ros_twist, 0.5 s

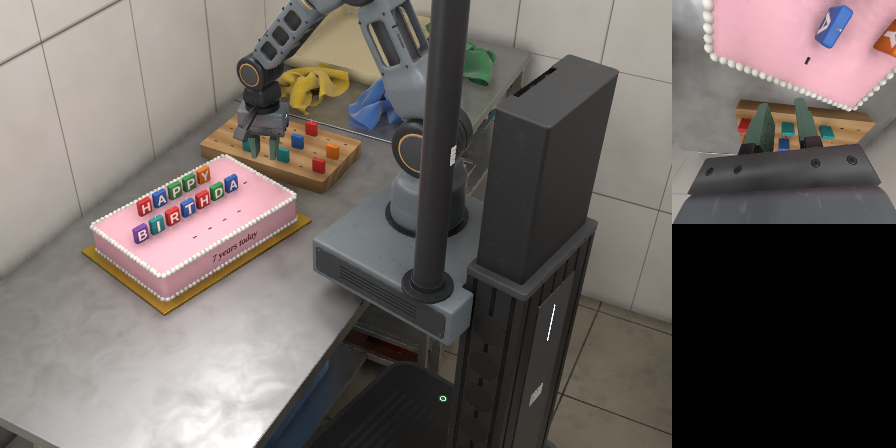R 438 50 132, 0 1 -100, 86 51 1, 28. Base. Camera -643 1088 1082, 52 -60 -61, -76 -65 0

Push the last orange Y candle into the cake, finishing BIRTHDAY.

twist: {linear: {x: -0.046, y: -0.272, z: -0.054}, angular: {x: -0.01, y: -0.01, z: 1.85}}
gripper: {position: 0.028}
cmd_vel: {linear: {x: 0.000, y: 0.000}, angular: {z: 0.000}}
